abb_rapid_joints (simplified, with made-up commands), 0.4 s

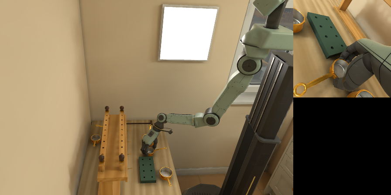R joints 20 11 65 37 -63 -77, 565 -47 27, 0 0 -100, 72 69 0, 51, tips 20 20 148, 31 91 150, 8 91 150, -13 48 76. Torso joints 833. Base. Camera 571 1096 1147, 3 -86 -51, -100 -7 5
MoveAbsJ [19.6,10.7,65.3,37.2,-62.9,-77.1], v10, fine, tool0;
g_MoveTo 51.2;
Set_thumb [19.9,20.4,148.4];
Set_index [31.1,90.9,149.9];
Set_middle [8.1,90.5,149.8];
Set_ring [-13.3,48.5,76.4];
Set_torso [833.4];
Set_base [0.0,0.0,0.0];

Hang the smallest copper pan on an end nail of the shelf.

MoveAbsJ [19.6,10.1,67.9,36.7,-64.5,-75.8], v30, fine, tool0;
g_MoveTo 36.2;
Set_thumb [21.8,56.4,139.3];
Set_index [29.1,70.8,145.9];
Set_middle [7.1,72.5,143.8];
Set_ring [-13.3,49.5,71.3];
Set_base [0.1,0.0,0.0];
